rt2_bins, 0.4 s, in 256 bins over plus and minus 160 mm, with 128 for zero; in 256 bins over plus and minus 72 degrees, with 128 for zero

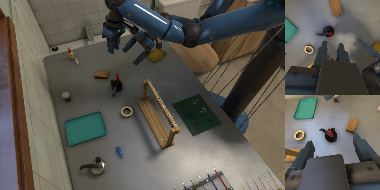R 657 138 160, 69 44 -58, 54 -84 0, 94. L 729 176 237, 13 -1 -99, -53 -85 -6, 26. Base. Camera 603 865 831, -1 -59 -81, -100 -1 2

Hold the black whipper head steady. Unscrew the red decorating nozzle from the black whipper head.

0 127 128 99 128 128 128 0 127 128 100 128 128 128 185 128 128 128
